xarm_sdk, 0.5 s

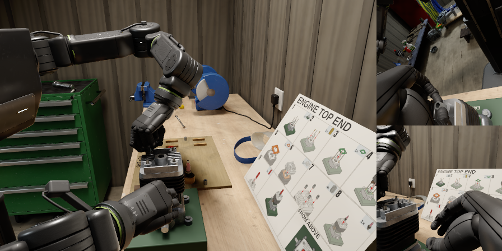R 482 -99 175, -18 76 -63, 79 49 36, 11, tips 13 27 105, 18 51 105, 3 51 105, -10 52 102, -23 53 92. L 426 60 188, 1 0 -100, 70 72 0, 1, tips 15 -28 90, 15 -47 92, 5 -38 53, -8 -35 47, -18 -35 43. Base. Camera 624 -479 462, -18 92 -35, 98 18 -4
right.set_servo_cartesian([482.0, -98.9, 174.6, 149.8, -43.7, 143.4])
right.set_gripper_position(114)
right.move_thumb(12.7, 27.4, 104.5)
right.move_index(17.6, 50.9, 105.4)
right.move_middle(3.4, 50.8, 105.2)
right.move_ring(-10.4, 51.5, 102.4)
right.move_little(-23.2, 53.1, 91.6)
left.set_servo_cartesian([425.5, 60.4, 187.6, 179.9, 0.4, 136.0])
left.set_gripper_position(14)
left.move_thumb(15.3, -28.4, 90.4)
left.move_index(15.5, -46.8, 91.9)
left.move_middle(5.4, -37.8, 53.1)
left.move_ring(-8.1, -35.0, 47.5)
left.move_little(-18.2, -34.7, 42.8)
base.move(0.0, 0.0, 0.0)

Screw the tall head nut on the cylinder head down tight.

right.set_servo_cartesian([481.7, -98.6, 174.9, 149.9, -43.6, 143.4])
right.move_index(17.6, 51.5, 105.8)
right.move_middle(3.4, 50.9, 105.2)
right.move_ring(-10.5, 51.4, 102.4)
right.move_little(-23.1, 53.6, 91.7)
left.set_servo_cartesian([425.1, 60.3, 188.1, 180.2, 0.2, 135.8])
left.set_gripper_position(4)
left.move_thumb(15.0, -30.8, 89.5)
left.move_index(16.0, -44.7, 91.4)
left.move_middle(5.5, -37.8, 53.1)
left.move_ring(-8.1, -35.3, 47.2)
left.move_little(-17.7, -33.9, 43.3)
base.move(0.1, -0.1, 0.0)
